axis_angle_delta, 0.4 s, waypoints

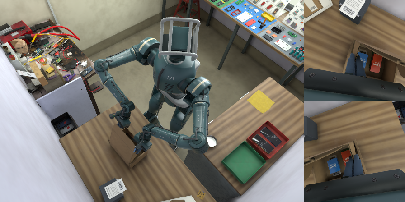R 480 -30 168, 49 -3 -87, -13 -99 -4, 2. L 484 169 166, 49 1 -87, 8 -100 3, 2. Base. Camera 733 535 1503, -36 -37 -86, -74 68 2

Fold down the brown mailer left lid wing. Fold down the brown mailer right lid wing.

right position: -2.2 -0.1 -2.9; rotation: -0.09 -1.00 0.01 16.9; gripper: 0.0
left position: -2.3 0.2 -2.8; rotation: -0.01 -1.00 -0.01 16.0; gripper: 0.0
base: 0.0 0.0 0.0
